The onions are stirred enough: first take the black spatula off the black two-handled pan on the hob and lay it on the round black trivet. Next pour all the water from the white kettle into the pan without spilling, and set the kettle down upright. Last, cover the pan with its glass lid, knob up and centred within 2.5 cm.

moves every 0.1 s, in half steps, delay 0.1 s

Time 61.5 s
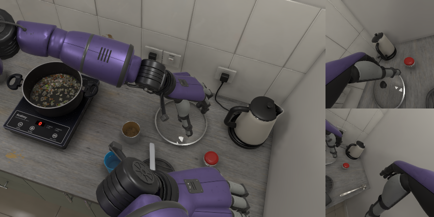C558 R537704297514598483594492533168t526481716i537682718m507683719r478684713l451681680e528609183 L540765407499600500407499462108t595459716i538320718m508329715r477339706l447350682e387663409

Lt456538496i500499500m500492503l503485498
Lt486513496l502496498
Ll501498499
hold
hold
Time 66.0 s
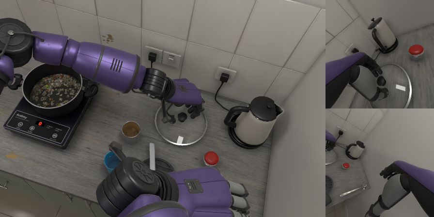C558 R536704297514598483594492533168t526481716i537682718m507683719r478684713l451681680e528609183 L543790419500600500407500462070t526466718i537370719m507370719r478369713l452365691e394673409

hold
hold
hold
hold
hold
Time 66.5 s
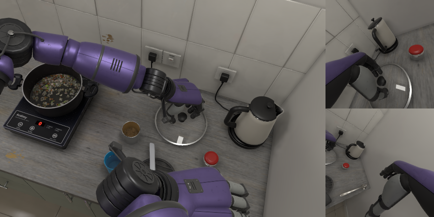C558 R536704297514598483594492533168t526481716i537682718m507683719r478684713l451681680e528609183 L543790419500600500407500462070t526466718i537370719m507370719r478369713l452365691e394673409

hold
hold
hold
hold
hold
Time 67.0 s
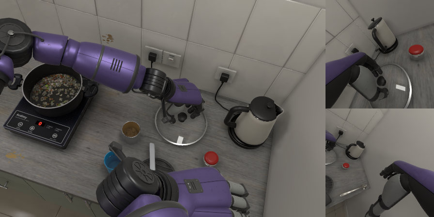C558 R536704297514598483594492533168t526481716i537682718m507683719r478684713l451681680e528609183 L543790419500600500407500462070t526466718i537370719m507370719r478369713l452365691e394673409

hold
hold
hold
hold
hold
